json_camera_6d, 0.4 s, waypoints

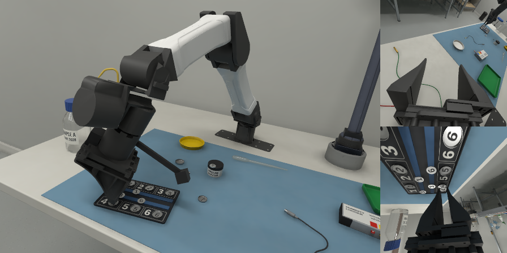R -146 136 456, -53 80 29, 6 37 -93, 15. L 632 195 262, -92 39 -7, -30 -55 78, 75. Camera 332, 8 -92 -37
{"right": {"position": [-0.146, 0.136, 0.456], "rotation": [0.848, 0.470, 0.244, 0.059, 0.373, -0.926], "gripper": 0.015}, "left": {"position": [0.632, 0.195, 0.262], "rotation": [-0.267, -0.740, -0.617, -0.297, -0.546, 0.784], "gripper": 0.075}}

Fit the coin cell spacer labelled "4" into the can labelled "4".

{"right": {"position": [-0.148, 0.135, 0.457], "rotation": [0.844, 0.481, 0.236, 0.044, 0.376, -0.926], "gripper": 0.013}, "left": {"position": [0.633, 0.195, 0.262], "rotation": [-0.267, -0.740, -0.617, -0.297, -0.546, 0.784], "gripper": 0.075}}
